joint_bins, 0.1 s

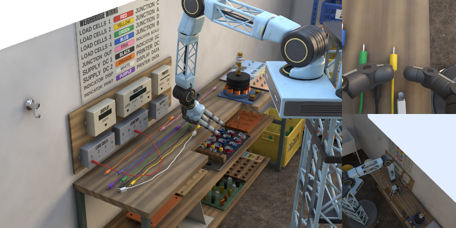R joints 40 76 -2 99 93 -31 77, 411 -513 832, -31 -45 -84, -85 53 3, 12, tips 0 -19 158, 30 122 159, 0 16 160, -30 124 157. Torso joints 797. Base. Camera 536 1766 2041, 1 -89 -45, -100 -1 1

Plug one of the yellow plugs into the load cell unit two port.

128 130 128 125 128 128 126 19 128 128 128 128 128 128 128 128 128 128 128 128 128 128 128 128
